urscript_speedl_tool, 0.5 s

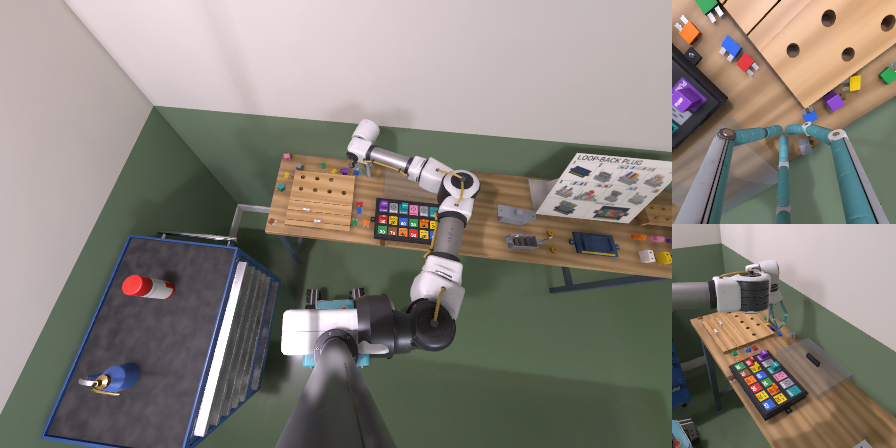R 132 995 642, 10 99 10, -25 -7 97, 5, tips 0 -9 199, 8 4 199, -8 4 199. Base. Camera 1082, 0 93 36, 100 0 0

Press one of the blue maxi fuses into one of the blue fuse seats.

speedl(in_tool([0.017, 0.068, 0.047, -0.05, -0.02, -0.36]), a=5)
rq_move(247)
set_thumb([0.000, 0.000, 0.000])
set_index([0.000, 0.000, 0.000])
set_middle([0.000, 0.000, 0.000])
set_base([0.000, 0.000, 0.000])
